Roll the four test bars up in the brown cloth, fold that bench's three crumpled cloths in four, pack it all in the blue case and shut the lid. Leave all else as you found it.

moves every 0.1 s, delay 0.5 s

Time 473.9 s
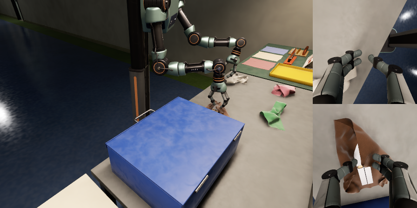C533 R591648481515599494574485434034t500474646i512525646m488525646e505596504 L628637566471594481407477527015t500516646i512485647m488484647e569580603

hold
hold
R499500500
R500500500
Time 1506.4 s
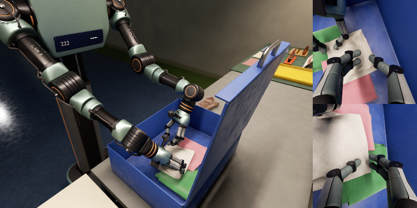C533 R522653370568573508564446445018t500482646i512517647m488517647e418580402 L514644400457584465448508585018t500518645i512483647m488483647e482582475

L499508499
Rt500494502 L499509500500500499500
L499508500500500498500
L499507500
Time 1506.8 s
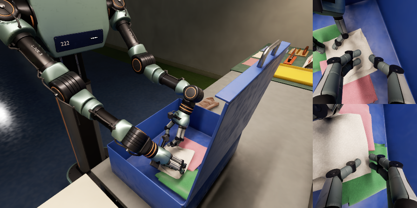C533 R522653370568573508564446445018t500482645i512517647m488517647e418580402 L514646400458584466448508585018t500518645i512483647m488483647e483582474

L499506501501500499500
L501505502
L502502503
L503500505
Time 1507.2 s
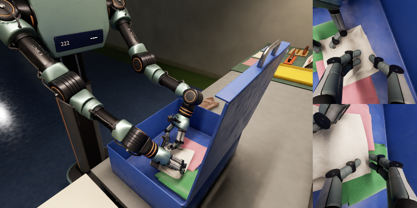C533 R522653370568573508564446445018t500482645i512517647m488517647e418580402 L514650399459585466448509585018t500518645i512483647m488483647e483581473

L503499505
L503500505
Rt500494503 L503500506
L503499506
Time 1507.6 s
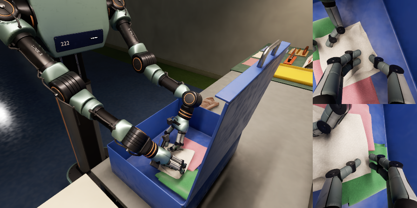C533 R522653370568573508564446445018t500482645i512517647m488517647e418580402 L515653400460585467448508585018t500518645i512483647m488483647e484580473

L503499507
Rt500494502 L503499506
L503500506
L503499506
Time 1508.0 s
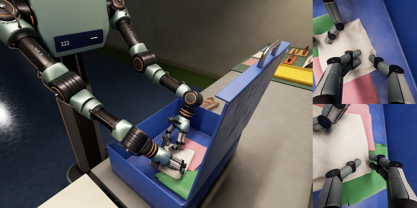C533 R522653370568573508564446445018t500482645i512517647m488517647e418580402 L516653402460585467448508585018t500518645i512483647m488483647e484581474

L503499507
L503499507
L503500506
L503500506
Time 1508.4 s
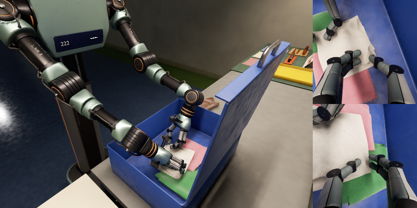C533 R522653370568573508564446445017t500483646i512517647m488517647e418580402 L518653404460585467448508585018t500518645i512483647m488483647e485581476

L503499506
Rt500494501 L503498506
L503496505
L502494504
